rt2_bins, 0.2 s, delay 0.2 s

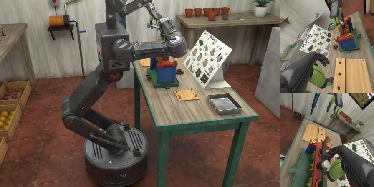R 349 -42 1020, -4 -2 -100, 52 85 -4, 39, tips 15 20 124, 24 73 126, 6 74 125, -10 41 66, -21 39 59. L 410 306 1059, -1 0 -100, -47 88 0, 45, tips 15 -17 124, 23 -77 125, 6 -77 125, -10 -40 66, -21 -39 60. Base. Camera -245 -1541 1615, 24 83 -50, 96 -28 0

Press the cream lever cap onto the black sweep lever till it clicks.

0 126 114 150 128 128 124 121 128 126 128 128 130 128 128 130 128 128 128 128 128 128 128 128 128 128 128 128 128 136 128 128 128 128 128 128 128 128 128 128 128 128 128 128 128 128 128 128
